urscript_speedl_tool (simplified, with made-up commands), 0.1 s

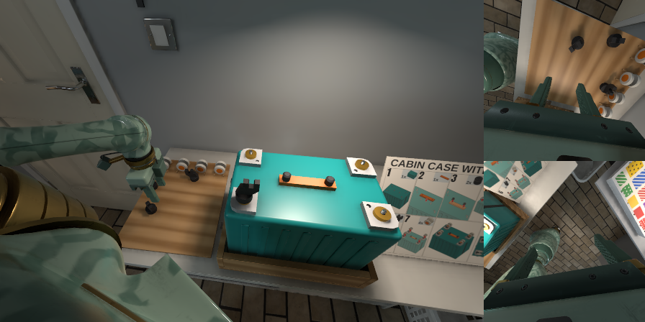R 515 124 -56, 0 100 0, 79 0 -62, 110. L -247 466 343, 1 100 0, 2 0 100, 48. Base. Head 38 45. Camera 624, 0 71 71, 100 0 0

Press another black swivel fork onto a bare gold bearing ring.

right: speedl(in_tool([0.000, 0.000, 0.000, 0.00, 0.00, 0.00]), a=5)
right: rq_move(0)
left: speedl(in_tool([0.168, 0.044, 0.137, 0.03, -0.02, 0.30]), a=5)
left: rq_move(143)
set_base([0.000, 0.000, 0.00])
set_head([0.00, 0.00])
